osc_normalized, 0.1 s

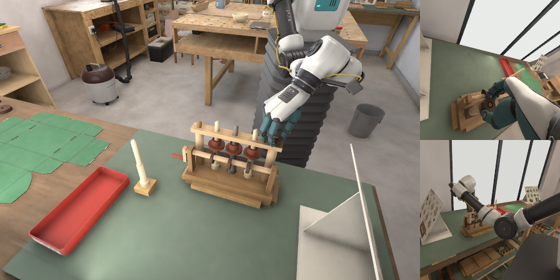R 578 -253 229, 0 0 -100, 46 -89 -1, 25, tips 16 29 124, 24 68 125, 6 70 125, -10 40 61, -21 40 55. Base. Camera 1037 -431 607, -76 0 -65, -1 100 1

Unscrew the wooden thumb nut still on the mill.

[-0.005, -0.001, -0.001, 0.006, -0.002, 0.347, 0.79, -0.003, -0.017, 0.010, 0.004, 0.016, 0.003, 0.000, 0.011, 0.004, 0.000, 0.000, 0.000, 0.000, 0.000, 0.000, 0.000, 0.000, 0.000]
